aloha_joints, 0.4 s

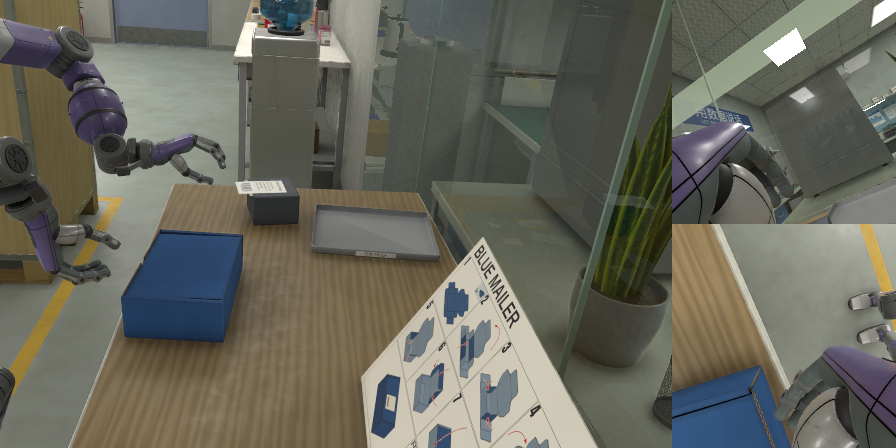R joints 97 57 -96 134 48 -63 -131, 442 -96 133, 73 54 -42, -34 -25 -91, 33, tips 15 23 125, 21 70 125, 4 71 125, -12 71 121. L joints 85 69 -107 114 -43 -72 133, 542 322 136, 79 9 -61, -58 -23 -78, 30, tips 15 -25 125, 21 -69 125, 4 -69 126, -12 -70 122. Torso joints 452. Base. Camera 778 -978 636, 3 90 -42, 100 0 8
[1.479, 1.199, -1.862, 1.981, -0.753, -1.252, 2.322, 0.31, 0.015, -0.025, 0.125, 0.021, -0.069, 0.125, 0.004, -0.069, 0.126, -0.012, -0.070, 0.122, 1.693, 0.986, -1.676, 2.335, 0.843, -1.092, -2.283, 0.34, 0.015, 0.023, 0.125, 0.021, 0.070, 0.125, 0.004, 0.071, 0.125, -0.012, 0.071, 0.121, 0.452, 0.000, 0.000, 0.000]

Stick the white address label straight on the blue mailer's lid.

[1.346, 1.070, -1.907, 1.647, -0.983, -1.438, 2.471, 0.30, 0.015, -0.025, 0.124, 0.021, -0.069, 0.126, 0.004, -0.069, 0.125, -0.012, -0.070, 0.122, 1.695, 0.987, -1.675, 2.336, 0.844, -1.093, -2.283, 0.34, 0.015, 0.023, 0.125, 0.021, 0.070, 0.126, 0.004, 0.070, 0.125, -0.012, 0.071, 0.121, 0.452, 0.000, 0.000, 0.000]
